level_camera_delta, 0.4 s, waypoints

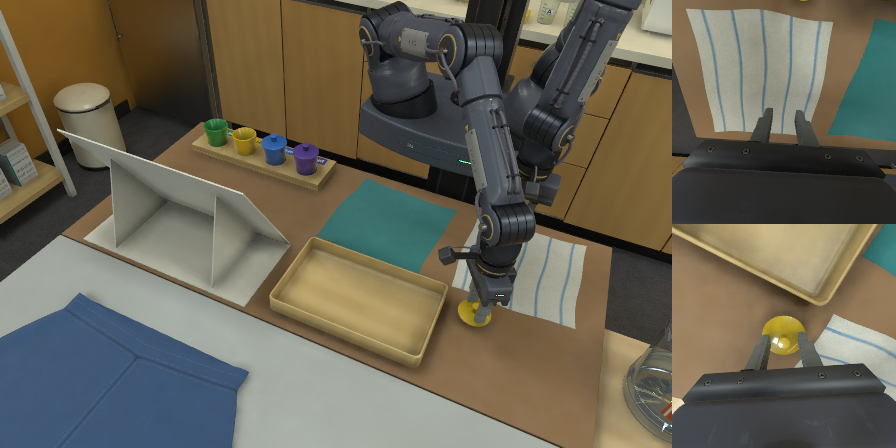R 300 793 611, 0 100 0, -9 -1 100, 39. L 393 710 776, 0 100 0, -91 0 43, 32. Base. Camera 822, 2 69 73, 100 -3 0

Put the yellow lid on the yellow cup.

R499500500500500500461 L500500500 B500500500
